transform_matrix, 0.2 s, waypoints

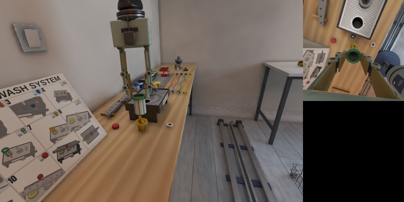R 647 -181 982, 0 1 -100, -98 -22 -1, 54. Base. Camera 426 307 1162, 31 -87 -39, -95 -30 -7
matrix: 0.215 -0.977 0.003 0.647 -0.977 -0.215 0.014 -0.181 -0.013 -0.005 -1.000 0.982; gripper: 0.054
base: 0.000 0.000 0.000

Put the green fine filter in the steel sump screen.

matrix: 0.387 -0.922 -0.001 0.657 -0.922 -0.387 0.001 -0.229 -0.002 0.000 -1.000 0.992; gripper: 0.052
